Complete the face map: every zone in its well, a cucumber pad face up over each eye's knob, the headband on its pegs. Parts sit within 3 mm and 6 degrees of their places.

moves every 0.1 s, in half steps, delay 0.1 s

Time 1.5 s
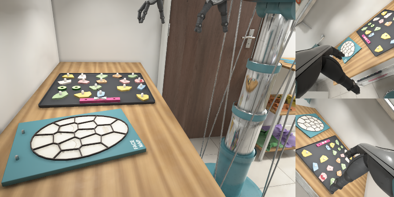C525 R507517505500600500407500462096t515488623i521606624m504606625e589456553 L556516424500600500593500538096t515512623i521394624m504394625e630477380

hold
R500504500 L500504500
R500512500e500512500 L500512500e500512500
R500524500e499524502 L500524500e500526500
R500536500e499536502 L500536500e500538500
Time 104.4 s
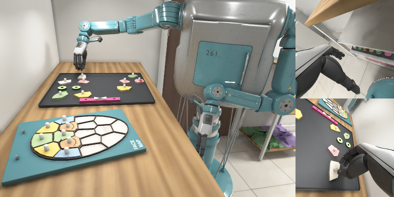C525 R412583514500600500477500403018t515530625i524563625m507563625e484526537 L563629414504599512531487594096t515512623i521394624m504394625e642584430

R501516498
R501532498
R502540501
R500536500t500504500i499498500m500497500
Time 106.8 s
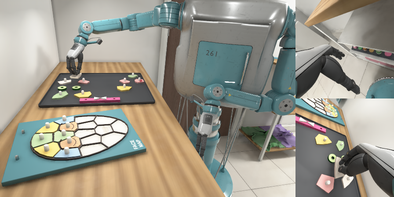C525 R416580482500600501454501411004t515537625i524556626m506556626e486521539 L563629414504599512531487594096t515512623i521394624m504394625e642584430

R520500392500526500500
R524500392500524500500e457476470
R527498391497524501500t499508498i499496498e454494461
R528500394498526499500e451504454
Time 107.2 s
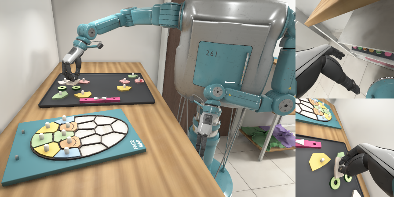C525 R420581462500600501441501419004t515537625i524556626m506556626e478515535 L563629414504599512531487594096t515512623i521394624m504394625e642584430

R528500394498526499500e446510444
R531500394499528502500e444514435
R532498395499528502500
R536498397498526499500
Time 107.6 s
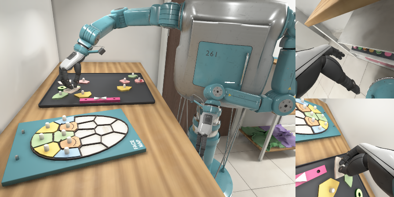C525 R426581439500600501427501431004t514537625i523556625m506556626e467516523 L563629414504599512531487594096t515512623i521394624m504394625e642584430

R538498396498526499500
R542500398500526500500
R543500397500524500500
R544500398498524499500e467468367
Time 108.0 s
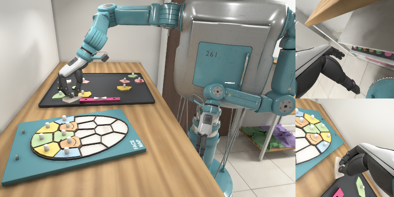C525 R435581415500600501415500448004t514537625i523556625m506556626e455513502 L563629414504599512531487594096t515512623i521394624m504394625e642585430

R548500400498526499500
R549498401499526502500
R553500403500524500500
R554500402500524500500
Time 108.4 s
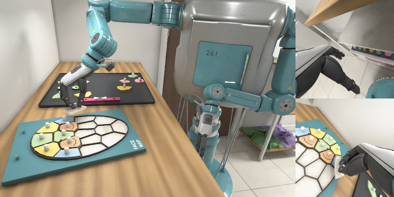C525 R445581394500600500407500464004t514537625i523556625m506556626e450507473 L563629414504599512531487594096t515512623i521394624m504394625e642584430

R555500404500524500500e533492367
R559500405500524500500e544492376
R559498405498524499500e554500383
R559504412500522500500e562512390
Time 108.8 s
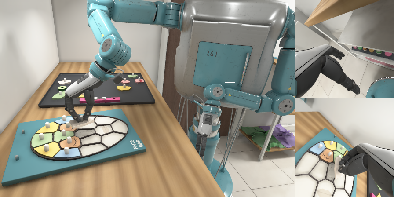C525 R456580374500600500402500481004t514537625i523556625m506556626e456506446 L563629414504599512531487594096t515512623i521394624m504394625e642584430

R555514421499520502500e564518404
R546522437499516502500
R529526459498510499500
R514524483500506500500
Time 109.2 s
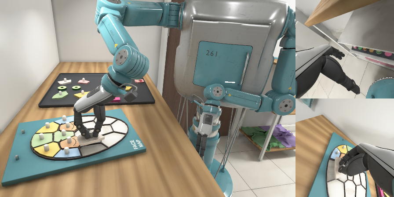C525 R466583360500600500400500494004t514537625i523556625m506556626e469509426 L563629414504599512531487594096t515512623i521394624m504394625e642584430

R504512493
R501502498
hold
hold
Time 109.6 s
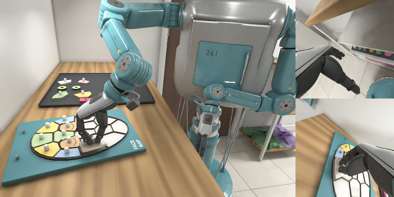C525 R468586357500600500400500496004t514537625i523556625m506556626e472511423 L563629414504599512531487594096t515512623i521394624m504394625e642584430

hold
hold
R500504500
R500508500
R500512500499500497500
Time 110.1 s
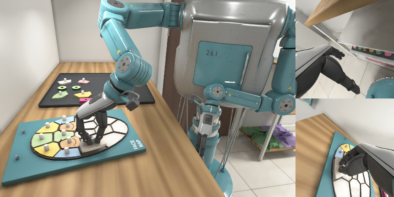C525 R467587357500600500400500496004t514537625i523556625m506556626e472511423 L563629414504599512531487594096t515512623i521394624m504394625e642584430

R500512500
R500512500
R500510500
hold
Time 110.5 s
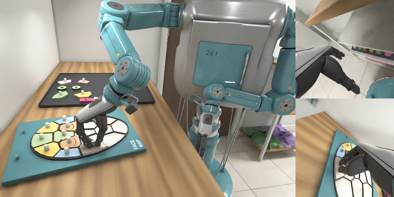C525 R468589357501600500400501496004t514537625i523556625m506556626e472513423 L563629414504599512531487594096t515512623i521394624m504394625e642584430

hold
hold
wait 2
R502502501
hold
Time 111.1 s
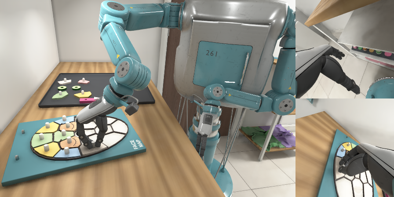C525 R468590357501600500400501496004t514537625i523556625m506556626e472513423 L563629414504599512531487594096t515512623i521394624m504394625e642584430

R500502500
hold
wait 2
Re497512501
Re494524510
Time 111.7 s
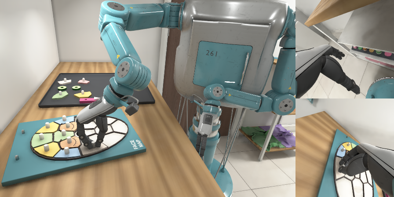C525 R468590357501600500400501496004t514537625i523556625m506556626e472513423 L563629414504599512531487594096t515512623i521394624m504394625e642584430

Re494532510
Re496534509
Rt500505499i500498500m500497499
R500500500t500501500i500499500m500499500e499514502
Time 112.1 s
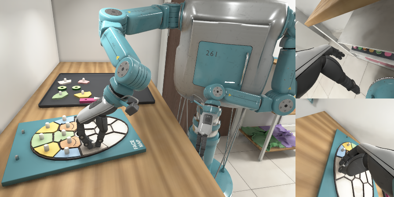C525 R468590357501600500400501496003t514537625i523556625m506556626e471519425 L563629414504599512531487594096t515512623i521394624m504394625e642584430

Rt500499500i500501500m500501500e499508502
R500500500t500498500i500502500m500502500
Rt500498500i500503500m500503500
R500498500t500497500i500503500m500503500
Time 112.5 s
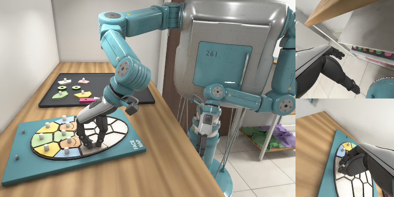C525 R468590357501600500400501496007t515535625i524557625m506557626e471521425 L563629414504599512531487594096t515512623i521394624m504394625e642584430

R500486500t500494499i500507499m500507499
R500464500t500495499i500505500m500505499
R489454517500496500500t501497499i500503500
R466460552500486500500
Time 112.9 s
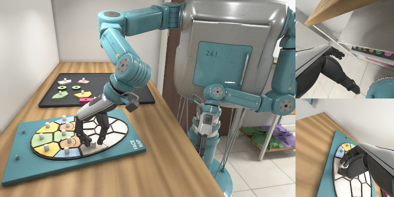C525 R468586357501600500400501496017t514531625i524563625m506563625e470519426 L563629414504599512531487594096t515512623i521394624m504394625e642584430

R447476582500478500500t500501500
R442488598500474500500
R447496601502472501500
R450500603502472501500m501500500e454484627
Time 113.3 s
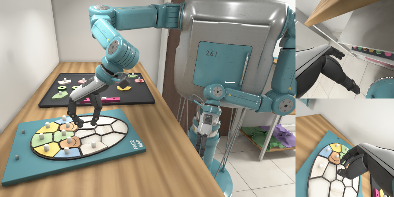C525 R459580372501600500401501483018t515530624i524563625m506564625e458515443 L563629414504599512531487594096t515512623i521394624m504394625e642584430

R453502606501472498500e466482630
R458500609501472498500
R465500610500472500500
R471500612500470500500
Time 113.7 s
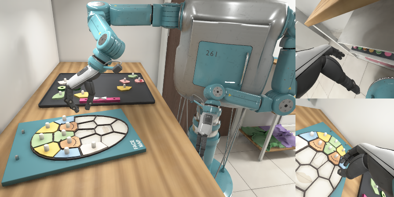C525 R449580394501600500407501463018t515531624i524563625m507564625e450512471 L563629414504599512531487594096t515512623i521394624m504394625e642584430

R476502615500470500500
R482500617500470500500
R489500617500470500500
R496500617501470498500
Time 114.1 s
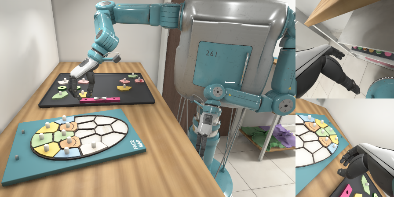C525 R444580415500600500416500446018t515531624i524563625m507564625e454511502 L563629414504599512531487594096t515512623i521394624m504394625e642584430

R502500615503470499500
R509500615500468500500
R518502616500468500500e588448588
R525502613500468500500
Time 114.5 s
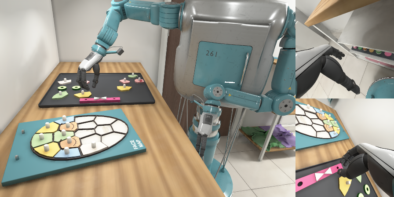C525 R445580442500600500432500426018t515531624i524563625m507564625e470504527 L563629414504599512531487594096t515512623i521394624m504394625e642584430

R531500610501470498500
R537500609500470500500
R542500605500470500500
R547500604500470500500
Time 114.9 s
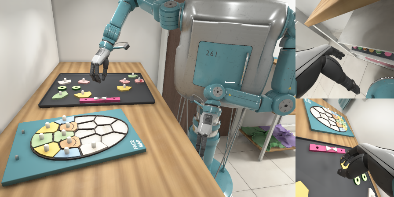C525 R451581466500600500450500413018t515531624i524563625m507564625e485485536 L563629414504599512531487594096t515512623i521394624m504394625e642584430

R552500600500472500500
R559500600501472498500e501444458
R563502595499472497500e500466471
R562506585499474497500e489484476
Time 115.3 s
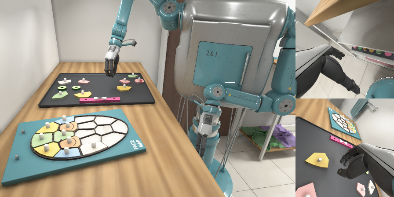C525 R462580487499600500469500405018t515531624i524563625m507564625e488466526 L563629414504599512531487594096t515512623i521394624m504394625e642584430

R554512571499480497500e478498479
R539518551501486498500e470508483
R524518530501492498500e475514491
Re486508496
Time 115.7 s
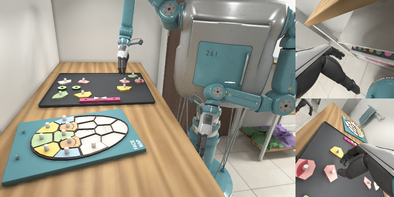C525 R473582502500600500484500401018t515531624i524563625m507564625e485465522 L563629414504599512531487594096t515512623i521394624m504394625e642584430

hold
hold
hold
R500516500
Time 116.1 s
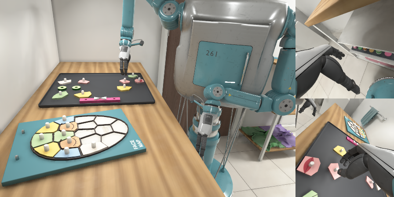C525 R474583504500600500485500401018t515531624i524563625m507564625e483466522 L563629414504599512531487594096t515512623i521394624m504394625e642584430

R500530500
R500538500
R500536500t500503500i500498500m500497500
R500528500t500505500i500496500m500495500
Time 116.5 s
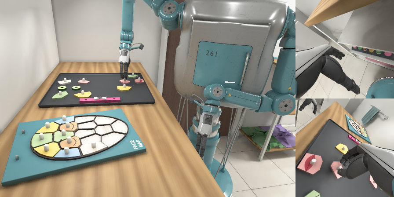C525 R474589504500600500485500401018t515531624i524563625m507563625e482470524 L563629414504599512531487594096t515512623i521394624m504394625e642584430

R499518502i500496500
R500508500t500505500i500495500m500495500
Rt500504500i500495500m500495500
Rt500505500i500495500m500495500
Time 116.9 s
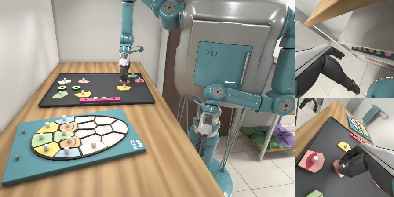C525 R474593504500600500485500401009t515535624i524559625m507558625e480474526 L563629414504599512531487594096t515512623i521394624m504394625e642584430

R500502500t501500500i500495500m499500500
Rt501504499i500499500m499498499
Rt501508497i499498499m499496498
hold
R498492499t501508497i499496498m500495498
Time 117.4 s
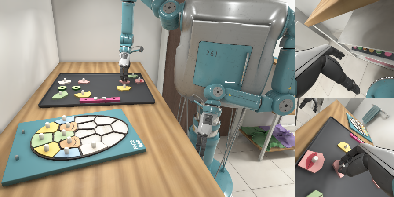C525 R474593504500600500485500401005t515537625i524556626m506556626e480474526 L563629414504599512531487594096t515512623i521394624m504394625e642584430

R498474499499498502500t501508498
R484458487499496502500
R459448471500492500500
R432454454500488500500
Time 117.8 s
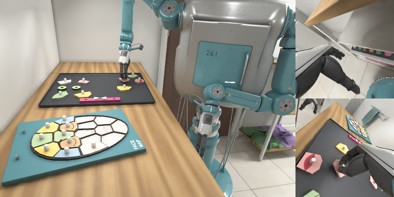C525 R474589504500600500486500401004t515537624i524556625m506556625e481470524 L563629414504599512531487594096t515512623i521394624m504394625e642584430

R416470441500482500500
R410484433500480500500
R410492425500480500500
R413498420499478502500
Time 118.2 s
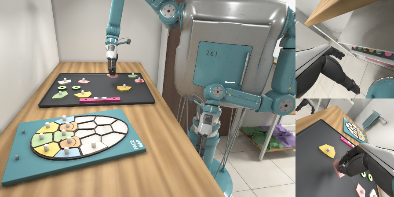C525 R457581492500600500498500400003t515537625i524556625m506556625e474466511 L563629414504599512531487594096t515512623i521394624m504394625e642584430

R417500418499478502500
R422500414499476502500
R426498407499476502500
R434498403499474502500
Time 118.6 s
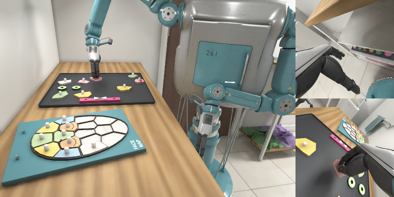C525 R441581477500600501512501401003t515537625i524556625m506556625e465470501 L563629414504599512531487594096t515512623i521394624m504394625e642584430

R442498398499474502500
R452500393499472502500
R463500388499472502500
R475498387500470500500
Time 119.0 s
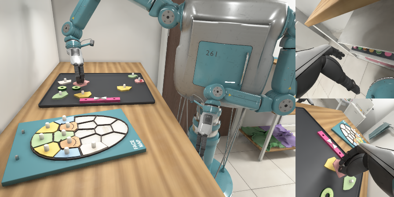C525 R427581454500600501533501406003t515537625i524556625m506556625e458478490 L563629414504599512531487594096t515512623i521394624m504394625e642584430

R488498383497470501500t499507498m500496499
R500498381497470501500e485536431
R514498383497472501500
R527498384499472502500
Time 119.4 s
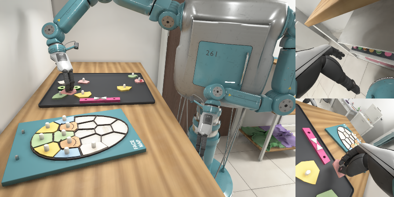C525 R424580430500600501553501415004t515537625i524556625m506556626e453487478 L563629414504599512531487594096t515512623i521394624m504394625e642584430

R539500387499472502500
R549500391498474499500
R555500395498474499500
R562500400498476499500
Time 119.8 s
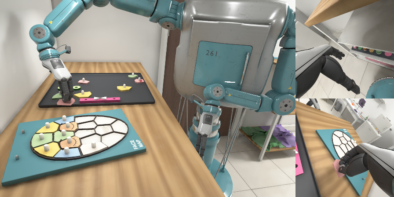C525 R431580407500600501569501427004t514537625i524555625m506556626e454491459 L563629414504599512531487594096t515512623i521394624m504394625e642584430

R569500404498478499500
R573500409499478502500
R575502413499478502500
R575506417498480499500e533518438
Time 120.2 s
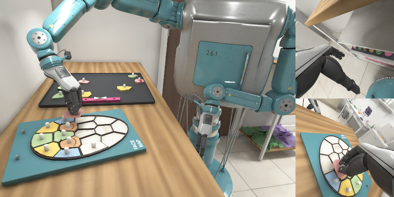C525 R445581386500600500580501440004t514537625i524555625m506556626e460493443 L563629414504599512531487594096t515512623i521394624m504394625e642584430

R573514423498482499500e524532451
R561520439500486500500e518536464
R541526462500492500500e521526468
R522522481e520512472
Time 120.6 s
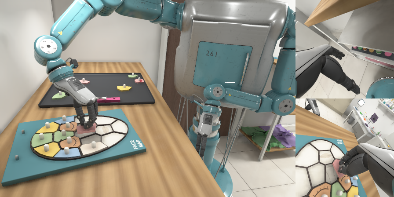C525 R460583371500600500587500451004t514537625i524555625m506556626e465498432 L563629414504599512531487594096t515512623i521394624m504394625e642584430

hold
hold
hold
hold
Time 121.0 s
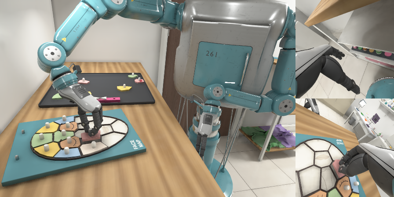C525 R463586368500600500588500452004t514537625i524555625m506556626e468500428 L563629414504599512531487594096t515512623i521394624m504394625e642584430

hold
L500504500
Re497498501 L500512500e500508493
Re496498502 L500518500e500516474
Re493498503 L500522500e498522473
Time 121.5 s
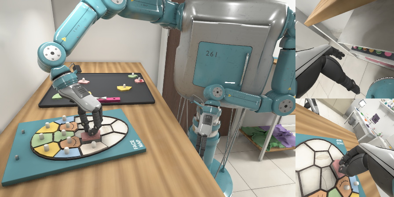C525 R462586368500600500588500452004t514537625i524555625m506556626e468500428 L563630414504599512531487594096t515512623i521394624m504394625e642585429

Re493500503 L500522500503500499500e500522486
Re496500502 L501522503e499520497
R500500500 L502516501e500514500
hold
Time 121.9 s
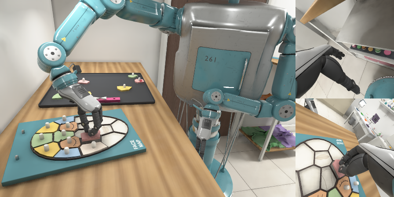C525 R462586368500600500588500452004t514537625i524555625m506556626e466500429 L563635414504599514531486594096t515512623i521394624m504394625e642589426

R500500500
hold
hold
hold
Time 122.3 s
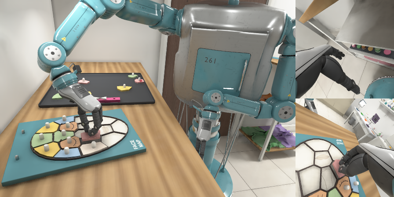C525 R462586368500600500588500452004t514537625i524555625m506556626e466500429 L563636414504599514531486594096t515512623i521394624m504394625e642590426

hold
R500504500500498500500
R501508498500494500500
R501510498500494500500e494518501
R501510498499496502500
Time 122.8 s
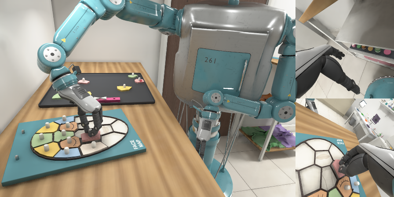C525 R462587368500600500589500454004t514537625i524555625m506556626e467501428 L563636414504599514531486594096t515512623i521394624m504394625e642590426

R497512501
R500512500500498500500
R501508498
hold
